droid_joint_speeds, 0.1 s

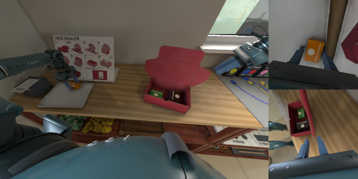R joints 97 39 -84 56 121 -91 -67, 584 -221 209, -2 55 -84, 100 -2 -4, 26. L joints 101 86 -113 82 -87 78 -89, 383 580 25, 1 0 -100, 100 10 1, 56. Torso joints 368. Base. Head 21 46. Camera 105 28 447, 65 25 -72, 35 -94 0

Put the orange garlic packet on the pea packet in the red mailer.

[0.00, 0.00, 0.00, 0.00, 0.00, 0.00, 0.00, 0.77, 0.00, 0.00, 0.00, 0.01, 0.00, 0.00, 0.01, 0.52, 0.000, 0.000, 0.000, 0.00, 0.00, 0.00]
